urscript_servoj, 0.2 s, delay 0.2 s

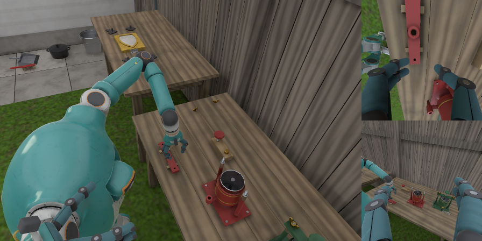R joints 26 76 90 144 -54 83 -63, 185 -252 1336, 77 63 -10, 64 -74 21, 126, tips 0 -75 146, 12 74 147, -12 74 147. L joints 83 82 -89 134 -109 65 93, 359 256 859, 14 -2 -99, 94 32 13, 51, tips 0 34 146, 12 -33 147, -12 -34 146. Torso joints 469. Base. Camera 295 -479 1794, 8 71 -70, 100 -6 5
servoj([0.4472, 1.3233, 1.5629, 2.5051, -0.9485, 1.4496, -1.0970]) # right
rq_move(0) # right
set_thumb([0.000, -0.075, 0.146]) # right
set_index([0.012, 0.074, 0.147]) # right
set_middle([-0.012, 0.074, 0.147]) # right
servoj([1.4456, 1.4364, -1.5513, 2.3329, -1.9083, 1.1298, 1.6287]) # left
rq_move(152) # left
set_thumb([0.000, 0.034, 0.146]) # left
set_index([0.012, -0.033, 0.147]) # left
set_middle([-0.012, -0.034, 0.146]) # left
set_torso([0.469])
set_base([0.000, 0.000, 0.0000])

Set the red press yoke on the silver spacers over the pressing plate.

servoj([1.3431, 1.5163, -1.6006, 2.2624, -1.8433, 1.0797, 1.4558]) # left
rq_move(153) # left
set_middle([-0.012, -0.033, 0.147]) # left
